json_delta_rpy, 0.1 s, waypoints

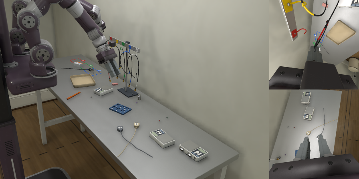R 358 -376 313, 19 -54 -82, -95 -33 0, 27. L 537 99 372, 39 43 -81, -91 6 -41, 2. Base. Camera -318 -1440 819, 54 72 -43, 81 -59 3

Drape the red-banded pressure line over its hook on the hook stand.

{"right": {"position": {"x": -0.1, "y": 0.9, "z": 0.5}, "rotation": {"roll": -0.3, "pitch": -0.3, "yaw": -0.2}}, "left": {"position": {"x": 0.0, "y": 1.1, "z": -1.1}, "rotation": {"roll": 0.0, "pitch": 0.2, "yaw": -0.4}, "grip": 0.00}, "base": {"forward": 0.0, "left": 1.0, "turn_left": 0.0}}
